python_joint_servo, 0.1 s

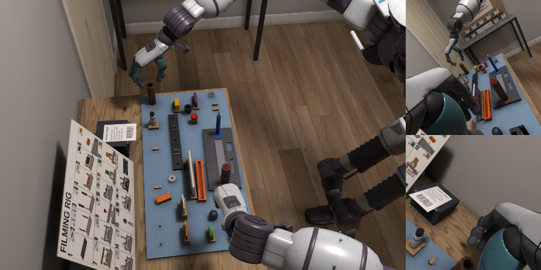R joints 135 53 -115 93 73 -43 41, 875 -299 138, 5 1 -100, 98 17 5, 48, tips 21 24 153, 34 92 155, 9 92 155. L joints 131 69 -104 101 135 -55 -62, 688 288 188, 5 -21 -98, -21 95 -22, 27, tips 22 -34 153, 34 -81 155, 9 -82 155. Torso joints 403. Base. Camera 828 760 1167, -9 -60 -79, -99 13 1
right.servo_j([2.349, 0.921, -2.006, 1.616, 1.278, -0.747, 0.709])
right.gripper.move(0.048)
right.move_thumb(0.021, 0.024, 0.153)
right.move_index(0.034, 0.092, 0.155)
right.move_middle(0.009, 0.092, 0.155)
left.servo_j([2.282, 1.207, -1.821, 1.763, 2.362, -0.957, -1.082])
left.gripper.move(0.027)
left.move_thumb(0.022, -0.034, 0.153)
left.move_index(0.034, -0.081, 0.155)
left.move_middle(0.009, -0.082, 0.155)
torso.move(0.403)
base.move(0.000, 0.000, 0.000)

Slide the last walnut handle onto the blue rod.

right.servo_j([2.318, 0.918, -2.005, 1.612, 1.245, -0.727, 0.730])
right.gripper.move(0.043)
right.move_thumb(0.021, 0.029, 0.153)
right.move_index(0.033, 0.090, 0.155)
right.move_middle(0.009, 0.090, 0.155)
left.servo_j([2.282, 1.206, -1.821, 1.761, 2.362, -0.957, -1.082])
